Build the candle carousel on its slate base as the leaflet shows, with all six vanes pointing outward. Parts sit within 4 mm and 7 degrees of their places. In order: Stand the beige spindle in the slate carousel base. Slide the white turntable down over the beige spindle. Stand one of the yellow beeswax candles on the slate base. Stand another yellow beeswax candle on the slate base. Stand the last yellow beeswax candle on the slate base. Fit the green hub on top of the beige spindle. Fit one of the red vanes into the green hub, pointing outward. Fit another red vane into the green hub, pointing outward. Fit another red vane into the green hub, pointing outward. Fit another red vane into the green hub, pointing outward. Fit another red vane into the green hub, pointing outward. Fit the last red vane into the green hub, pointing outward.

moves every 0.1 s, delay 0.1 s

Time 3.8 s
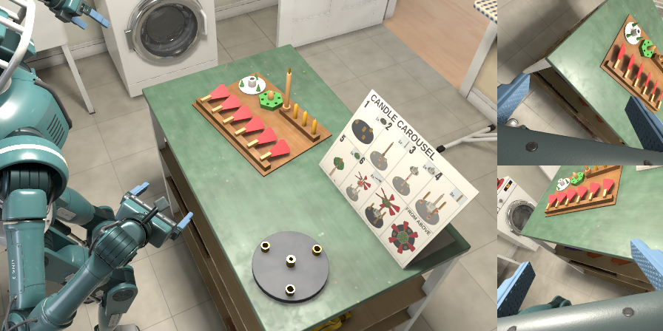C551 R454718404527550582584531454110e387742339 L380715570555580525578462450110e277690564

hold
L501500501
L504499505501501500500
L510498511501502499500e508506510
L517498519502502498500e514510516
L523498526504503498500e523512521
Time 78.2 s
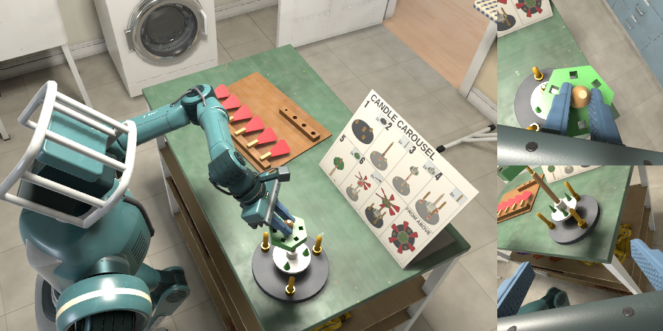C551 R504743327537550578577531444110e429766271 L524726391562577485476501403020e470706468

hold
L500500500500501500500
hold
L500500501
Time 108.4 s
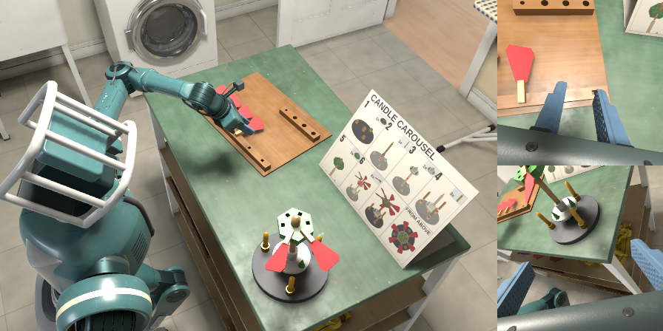C551 R504743327537550578577531444110e429766271 L499760505557578524538500408032e403732526

L486519542501483501500
L490514529500489501500
L495508515500494500500
L498503506
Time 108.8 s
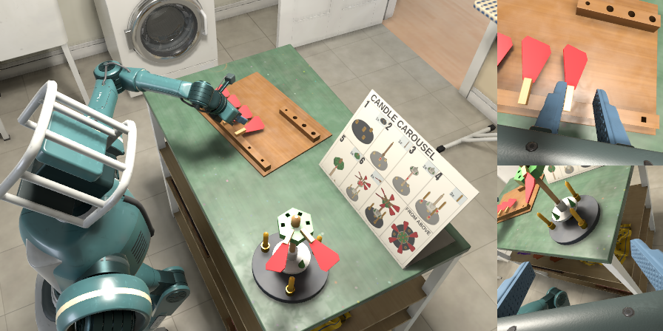C551 R504743328537550578577531444110e429766271 L493769522549579537559501420032e395732526

hold
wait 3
L500499499
hold
hold
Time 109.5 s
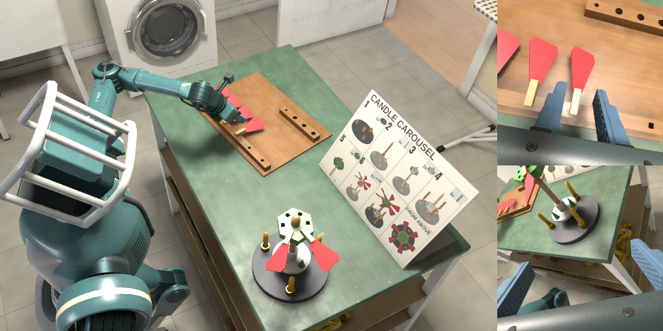C551 R504743328537550578577531444110e429766271 L492769524549578538561501421032e394732526

hold
L502509500e503498500
L504520501
L504528501
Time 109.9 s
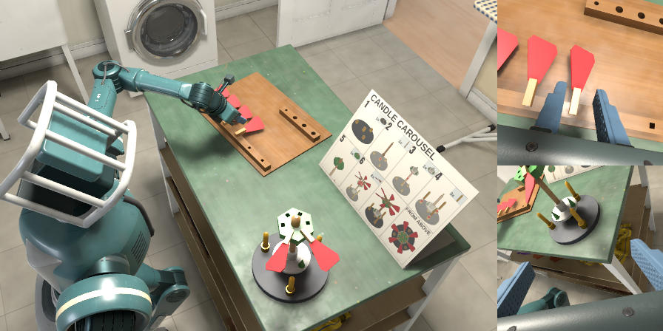C551 R504743327537550578577531444110e429766271 L493772524549578539561501421032e395732526

L502532501
L500529500
L499521500
L499513500
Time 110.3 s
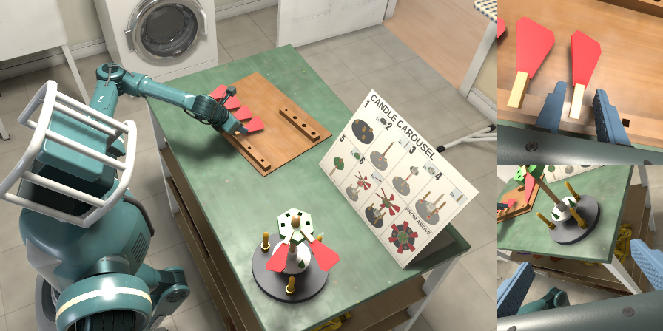C551 R504743328537550578577531444110e429766271 L494783524549578539561501421032e396734526

L500507500
hold
hold
L500500500500500500468
hold
